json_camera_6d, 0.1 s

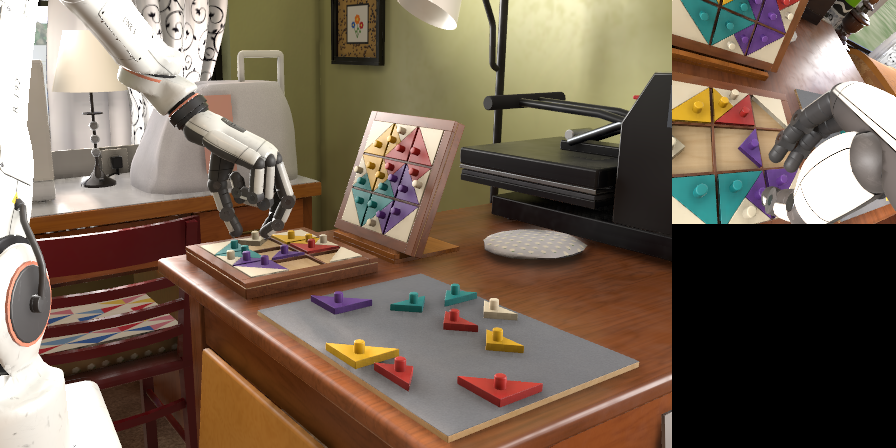R -138 2 1152, 3 97 25, 100 -3 -4, 29, tips 21 42 177, 33 92 178, 9 92 178, -14 57 89, -31 57 80. Camera 371, 0 -97 -24
{"arm": {"position": [-0.138, 0.002, 1.152], "rotation": [0.032, -0.247, 0.969, 0.999, -0.026, -0.039], "gripper": 0.029, "thumb": [0.021, 0.042, 0.177], "index": [0.033, 0.092, 0.178], "middle": [0.009, 0.092, 0.178], "ring": [-0.014, 0.057, 0.089], "little": [-0.031, 0.057, 0.080]}}

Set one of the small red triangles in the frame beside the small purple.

{"arm": {"position": [-0.112, 0.013, 1.104], "rotation": [0.110, -0.236, 0.965, 0.993, -0.007, -0.115], "gripper": 0.029, "thumb": [0.021, 0.042, 0.177], "index": [0.033, 0.092, 0.178], "middle": [0.009, 0.092, 0.178], "ring": [-0.014, 0.057, 0.092], "little": [-0.031, 0.057, 0.081]}}
